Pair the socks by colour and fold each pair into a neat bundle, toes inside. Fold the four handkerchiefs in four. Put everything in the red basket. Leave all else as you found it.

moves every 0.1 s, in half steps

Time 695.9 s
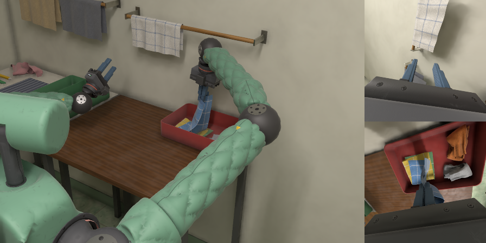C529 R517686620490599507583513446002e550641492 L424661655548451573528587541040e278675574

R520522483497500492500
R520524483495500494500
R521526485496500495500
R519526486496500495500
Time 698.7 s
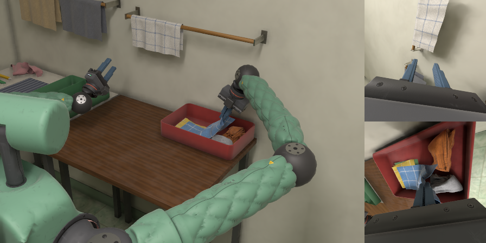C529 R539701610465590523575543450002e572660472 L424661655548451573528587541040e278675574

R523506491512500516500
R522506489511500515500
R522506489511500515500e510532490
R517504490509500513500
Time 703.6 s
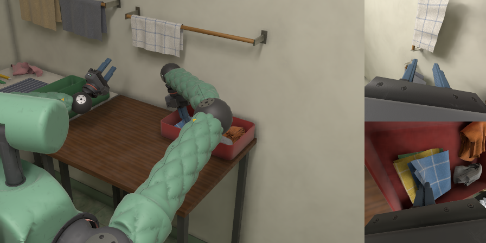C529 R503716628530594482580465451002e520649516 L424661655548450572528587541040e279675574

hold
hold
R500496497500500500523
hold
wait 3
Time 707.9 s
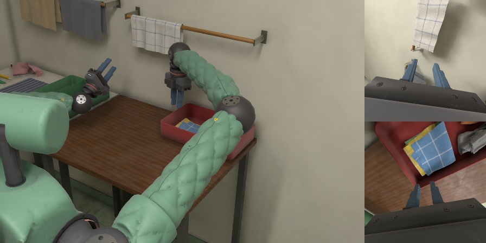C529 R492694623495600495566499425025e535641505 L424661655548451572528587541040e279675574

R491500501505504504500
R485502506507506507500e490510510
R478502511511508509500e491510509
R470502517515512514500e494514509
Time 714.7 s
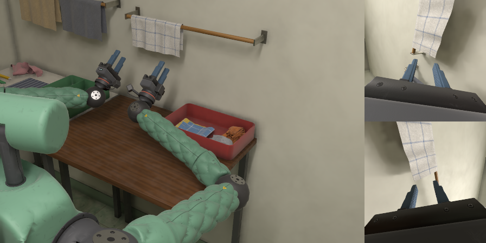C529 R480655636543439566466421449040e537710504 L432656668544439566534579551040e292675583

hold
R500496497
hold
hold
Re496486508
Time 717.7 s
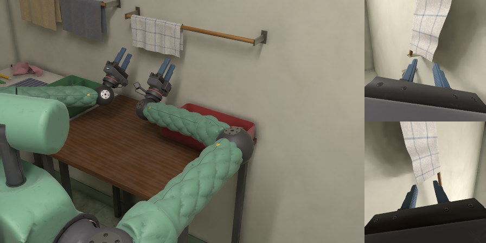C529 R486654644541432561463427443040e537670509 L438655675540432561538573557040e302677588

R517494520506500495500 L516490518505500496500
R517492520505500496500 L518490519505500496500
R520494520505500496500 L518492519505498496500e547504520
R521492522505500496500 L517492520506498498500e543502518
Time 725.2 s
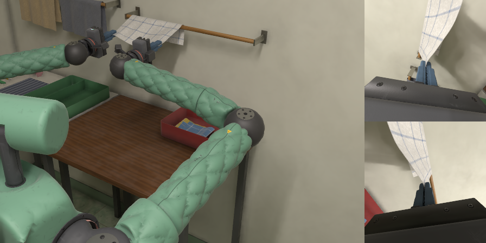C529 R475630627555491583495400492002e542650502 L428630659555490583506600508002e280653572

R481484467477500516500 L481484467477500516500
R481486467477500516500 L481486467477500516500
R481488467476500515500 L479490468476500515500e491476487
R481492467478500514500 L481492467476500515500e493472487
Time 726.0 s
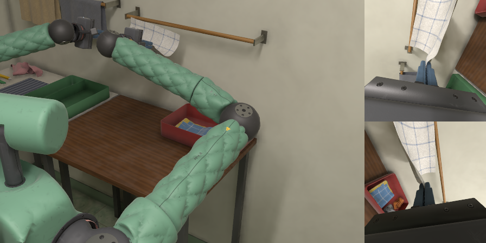C529 R468628616553527580515404523002e539647504 L420628647553527580485596478002e274644566

R485504466479500515500 L485504466476500515500
R487506465477500516500 L486504463476500515500
R489506464477500516500e489502508 L489504464477500516500
R489506464476500515500e491484501 L489504464477500516500
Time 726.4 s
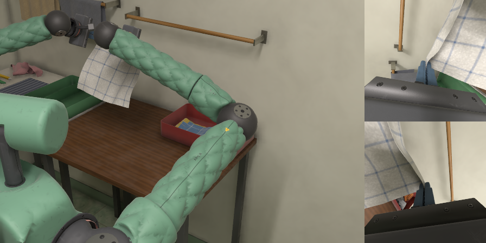C529 R464630609548548574526412540002e537647505 L416630640549547573474588461002e275641565

R489506464476500515500e496474495 L490506465476500515500
R490504463476500515500e499466491 L490504463476500515500
R496508461479500515500e505464484 L496506461479500515500
R502506462482500513500e510468480 L502506462482500513500
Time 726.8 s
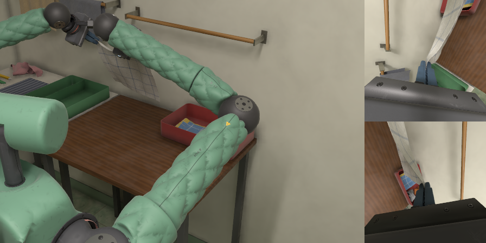C529 R462632601543564564535423553002e538639501 L414632633543564564465577447002e277637565

R503504473489500508500e505484489 L504504475489500508500
hold
hold
L499496498
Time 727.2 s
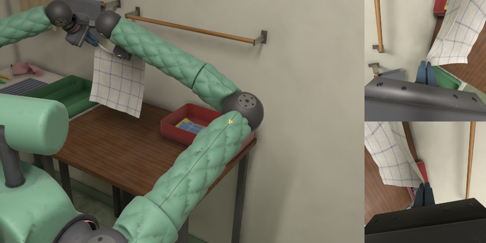C529 R462633599540568561537427557002e539636499 L415633630540568561462573443002e278635565

hold
L501494494
R504496495 L503494493
hold
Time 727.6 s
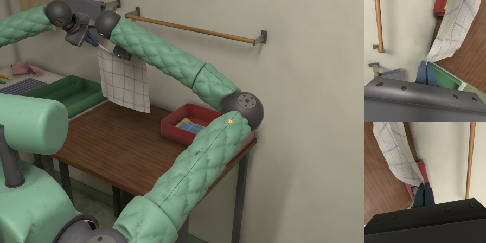C529 R462633598540568561537427557002e539636499 L415632630541568561462573443002e278635565

R502498496
hold
hold
hold
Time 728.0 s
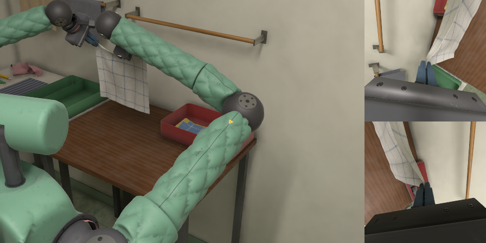C529 R463633598540568561537427557002e540636499 L415632630541568561462573443002e278635565

hold
hold
R508502477494500505500e509492491 L510502476494500505500e512486503
R516508457485500511500e523480474 L517508455487500509500
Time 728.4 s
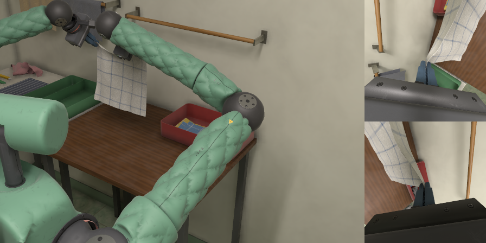C529 R463633597540569560538428558002e541635498 L415633629540570560462572442002e278634565

R526510444482500513500e531462458 L525510442482500513500
R529512442482500513500e533452447 L527512441479500512500
R528514443482500513500e529450445 L529512445481500511500
R528514443479500512500e527456446 L527514446482500513500
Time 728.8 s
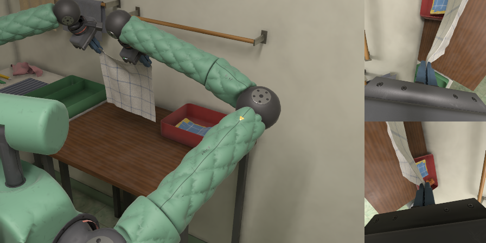C529 R469636586533579551544439566002e548625486 L421636618534580550456560434002e284628567

R528512443479500512500e528478457 L527514446482500513500
R526512447484500512500e529504472 L526512447484500512500
R525512450485500511500e528504470 L527510448484500509500
R526510451487500509500e523488461 L527510448486500508500
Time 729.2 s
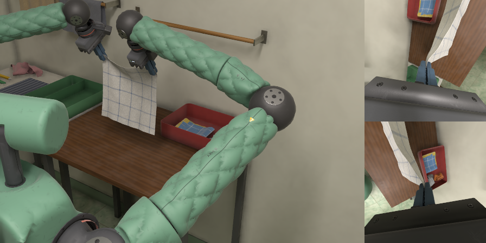C529 R474640576527588540548452573002e555621477 L426639607527588540452548427002e291621568

R526506451489500508500e523492464 L526508451490500507500
R525508450490500507500 L525508452490500507500
R526510451489500505500 L526510451489500508500
R529512452487500507500 L528512453489500508500
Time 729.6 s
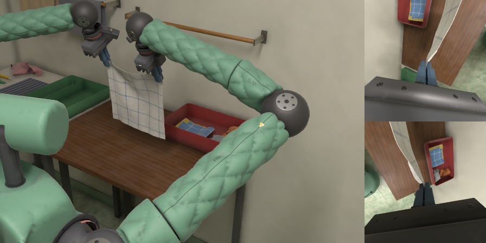C529 R479642566522591534550460576002e561621468 L431642598522592533449540424002e297617570

R528510453489500508500 L529510452490500507500
R526510451490500507500e527520473 L526508451489500505500e537480507
R526506451490500507500e523500464 L528506450489500505500e539478506
R525506450489500505500e519486454 L525504452490500507500e540480508
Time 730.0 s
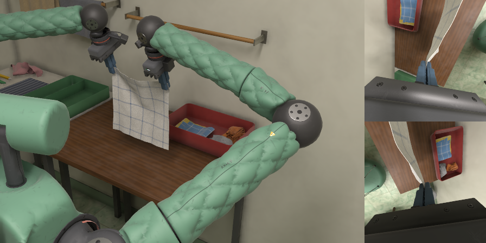C529 R484645558518594528552467579002e567623461 L437644590518594527448533421002e303613570

R526506451489500508500e521494458 L525506450490500507500e544482510
R526508451489500508500 L526508451489500508500e543484511
R526508451490500507500 L528508453490500507500e543484511
R526508451491500504500 L526508451492500506500e541486510
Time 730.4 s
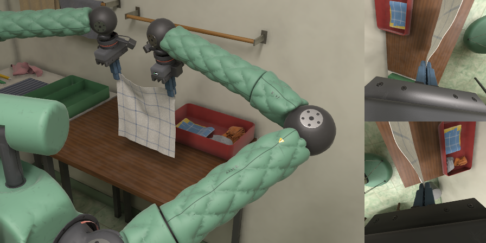C529 R490647547513597520553477581002e571623451 L443646579512597520446523419002e311608571

R525506452491502504500 L525506450491500504500e540486508
R522506449492500506500 L522506449491500504500e540488508
R522506449492500506500 L524506451492500506500e542486507
R525506450492500506500 L524506451492500506500e545486507
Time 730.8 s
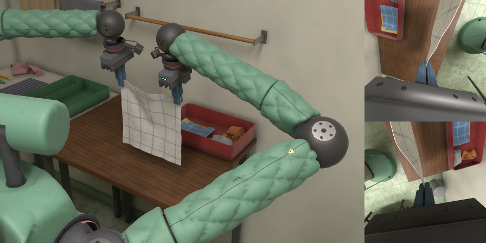C529 R495649538509599514554483582002e576626444 L448648569509599514446517418002e317605572

R525506450492500506500 L524506451492500506500e545486507
R525506450492500506500 L522506449492500506500e545488507
R522506449492500506500 L522506449492500506500e545490507
R522506452491500504500 L522504449491500504500e544490506
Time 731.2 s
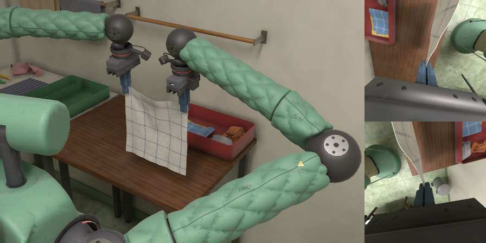C529 R500650529506599509555489583002e581629435 L452650560505599509445510417002e325601572

R518504460492500503500 L518502460492500503500
R511502470495500504500 L512502472495500504500
R505500484 L504500485
R501498494
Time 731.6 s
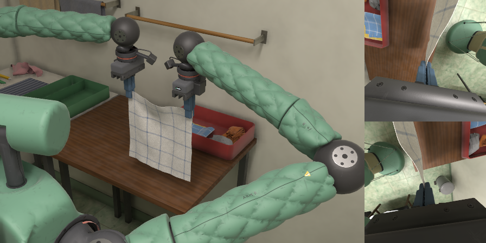C529 R504651521503600505555495583002e583632430 L456651553502600504445505416002e330599572

hold
L499498498
hold
hold
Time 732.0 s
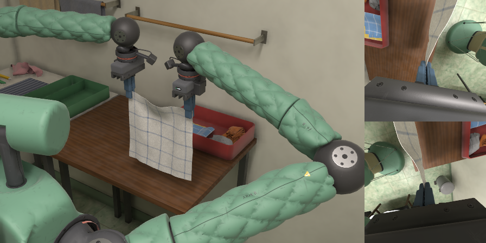C529 R504651521503600505555495583002e583632430 L456651553503600504445505417002e330599572

R497498500 L497498500
R496498501 L496500501
hold
R497496500
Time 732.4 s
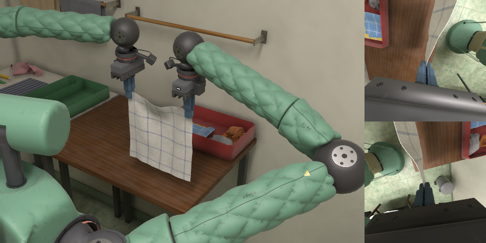C529 R503652522503600505555495583002e583632430 L455651553503600504445505417002e330600572

hold
hold
hold
hold
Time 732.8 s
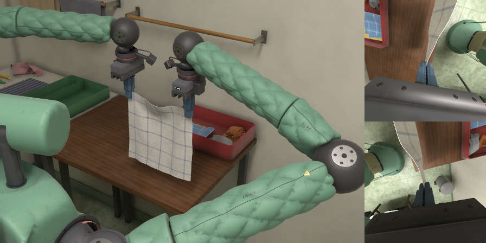C529 R503651522503600505555495583002e583631430 L455651553503600504445505417002e330600572

hold
hold
hold
hold
hold
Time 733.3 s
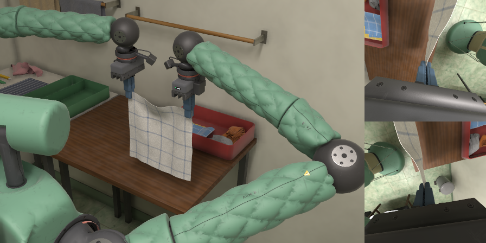C529 R503651522503600505555495583002e583631430 L455651553503600504445505417002e330600572

R497500485 L498500487
R496504471498500501500 L498504470
R496510454497500502500 L498510452498500501500e516496501
R495516442 L496514444497500502500e517494500
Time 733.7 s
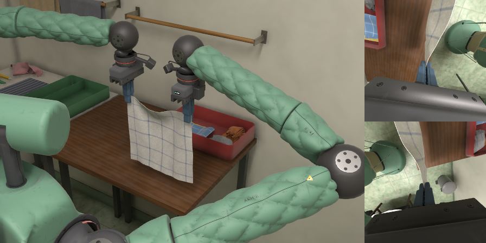C529 R503653515502600503555496583002e584633427 L455653547502600504445504417002e330599572

R495520439497500502500 L494520440e516494501
R492522441 L491522443496500501500e517498503
R490526448496500501500 L489526447496500501500e514502505
R485528452496500501500 L485530452495500504500e514504505
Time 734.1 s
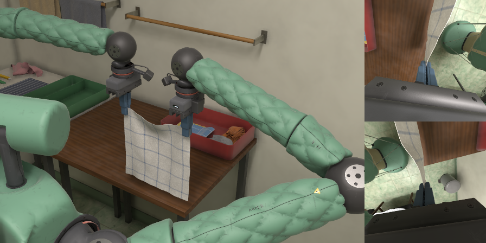C529 R501659504501600502555498583002e587635419 L453659536501600502445502416002e332597571

R481530457497500502500 L481530457e510506507
R478532459497500502500 L479532461e506508508
R475536462 L476536460e501508509
R473540463 L475540462497500500500e500510507
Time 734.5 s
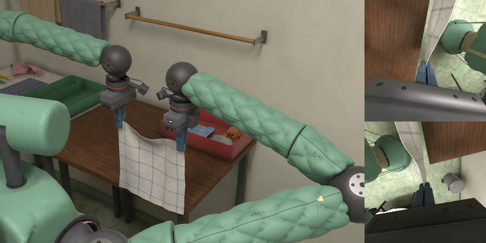C529 R497666496500600500555500583002e588638415 L449666527500600501445501416002e332597571

R475544466 L474544464e501512509
R479546471 L479546471e507514513
R486548481498500501500 L486550481e513518515
R491552491497500502500 L494552492497500502500e518520519
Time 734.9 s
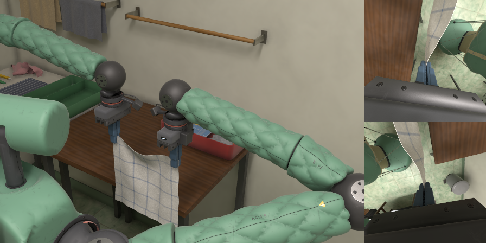C529 R494675491500600500555500583002e589642413 L446675522500600500445500416002e333599572

R498556501495500504500 L498556501495500504500e522526524
R502558506495500504500 L502558506494500505500e526530526
R504558509494500505500 L503558508494502505500e527534527
R507556510494500505500 L504556509495502504500e527534527
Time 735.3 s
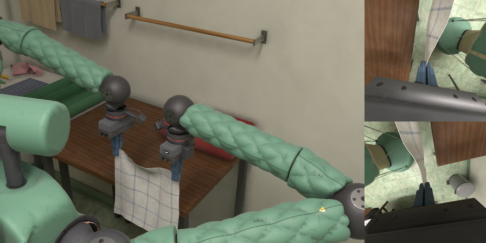C529 R495689492497600495555506583002e591649414 L447689524496600495445494417002e337604577

R507548513494500505500 L507548513495500504500e526532526
R508544514494500505500 L508544514494500505500e525530524
R512536521494500505500 L512536521491500504500
R517532527492500506500 L517534527491500504500
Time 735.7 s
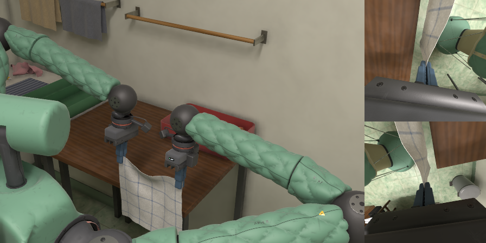C529 R497698496493599490555512583002e592655416 L450698528493599490445488417002e341609581

R520530535492500506500 L521532536492500506500
R524528540491500504500 L525528541492500506500
R528524546491500504500e499520526 L527524544492500506500e530532521
R530522548492500506500e499518526 L528522546491500504500e530530518
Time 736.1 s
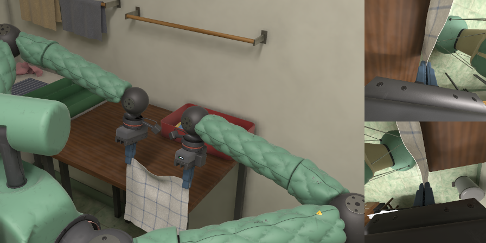C529 R503705505489598483554521582002e592660420 L455704537489598483446480418002e346616585

R528518546492500506500e497518527 L531518547491498504500e532528517
R527516544492500506500e497518530 L530516545492498506500
R528512546494500505500 L530512545494500505500
R530510545495500504500 L527510544495500504500
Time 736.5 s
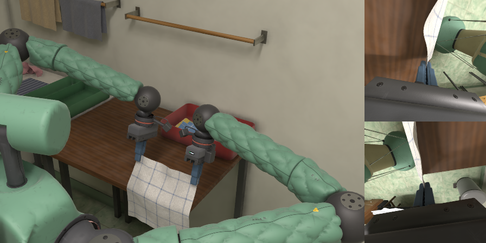C529 R510708515485596477553527580002e591662425 L462708546485596478447473420002e351621588

R529508543496500501500 L527508544495500504500
R527506544496500501500 L527508544495500504500e533522511
R527506544497500502500 L530506545e533518508
R528506546495500504500 L531506547497500502500e536520509
